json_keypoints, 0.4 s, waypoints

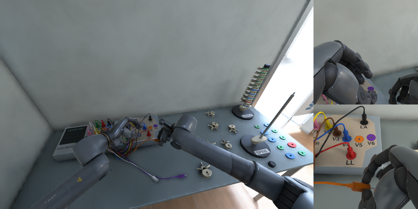R 555 2 106, -24 50 -83, 95 -6 -31, 0, tips 16 34 107, 25 57 109, 6 45 64, -13 42 57. L 528 95 222, 32 -67 -67, -93 -10 -34, 22, tips 16 -28 124, 25 -66 125, 6 -67 124, -13 -40 66. Base. Camera 137 2 667, 80 2 -61, 3 -100 0
{"right": {"points": [583.1, -57.7, 205.3, 545.0, 3.1, 108.6, 564.0, 1.9, 102.5], "thumb": [16.1, 34.4, 107.1], "index": [24.8, 57.0, 108.8], "middle": [5.6, 44.8, 63.6], "ring": [-13.5, 42.0, 57.0]}, "left": {"points": [489.3, 175.3, 302.6, 508.0, 93.2, 214.5, 547.5, 97.6, 228.9], "thumb": [16.5, -27.6, 123.5], "index": [25.3, -66.3, 124.9], "middle": [5.6, -66.6, 124.3], "ring": [-13.1, -40.1, 66.3]}, "base": [0.0, 0.0, 0.000]}

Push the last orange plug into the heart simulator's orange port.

{"right": {"points": [594.7, -47.9, 225.0, 543.6, 25.8, 144.7, 562.2, 28.2, 137.6], "thumb": [19.4, 46.0, 101.7], "index": [23.9, 46.3, 103.1], "middle": [5.6, 44.8, 63.5], "ring": [-13.3, 41.6, 57.3]}, "left": {"points": [494.3, 161.0, 291.3, 513.0, 78.8, 203.3, 552.5, 83.3, 217.7], "thumb": [16.6, -27.7, 123.6], "index": [25.5, -66.2, 124.3], "middle": [5.6, -66.5, 124.3], "ring": [-13.3, -40.0, 65.9]}, "base": [0.1, 0.0, -0.001]}
